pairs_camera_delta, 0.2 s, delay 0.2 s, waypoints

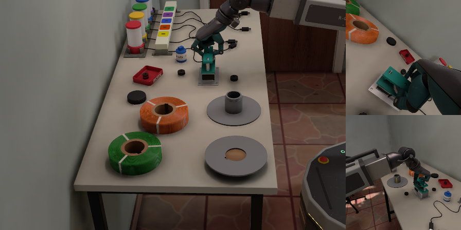R 124 -204 1808, 10 83 55, -99 4 12, 10, tips 18 26 104, 17 70 105, 7 33 71, -8 28 65, -16 31 56. Base. Camera 954, -6 -82 -57

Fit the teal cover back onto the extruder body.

position x=+0 y=+0 z=+0 grip=+2 thumb thumb_x=+0 thumb_y=-2 thumb_z=+0 index index_x=+0 index_y=+1 index_z=+0 middle middle_x=+0 middle_y=+0 middle_z=+0 ring ring_x=-1 ring_y=+0 ring_z=-2 little little_x=+0 little_y=+0 little_z=+1 | base forward=-1 left=+0 turn_left=+0.0
